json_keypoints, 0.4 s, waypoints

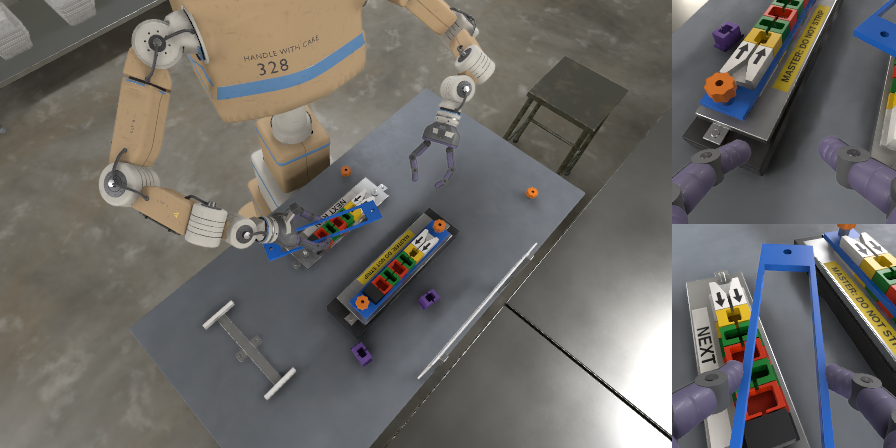R 406 -111 111, 8 80 -59, 99 -10 0, 48, tips 0 -32 146, 0 32 146. L 419 197 125, 49 -59 -64, -77 -64 0, 44, tips 0 31 146, 0 -30 147. Base. Camera 862 -329 1062, -42 24 -88, 49 87 0
{"right": {"points": [395.6, -207.5, 181.5, 372.2, -107.6, 110.8, 439.4, -114.6, 110.9], "thumb": [0.0, -32.3, 145.6], "index": [0.0, 31.9, 146.1]}, "left": {"points": [359.9, 267.3, 202.5, 394.2, 176.3, 125.2, 443.3, 217.3, 125.2], "thumb": [0.0, 30.8, 146.2], "index": [0.0, -29.7, 146.8]}, "base": [0.0, 0.0, 0.000]}

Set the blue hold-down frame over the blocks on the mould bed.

{"right": {"points": [389.5, -139.2, 158.0, 346.7, -48.2, 87.3, 399.0, -39.1, 87.3], "thumb": [0.0, 2.0, 132.6], "index": [0.0, -16.0, 123.2]}, "left": {"points": [360.0, 267.8, 202.3, 394.1, 176.6, 125.1, 443.5, 217.9, 125.0], "thumb": [0.0, 31.1, 146.3], "index": [0.0, -30.1, 146.9]}}
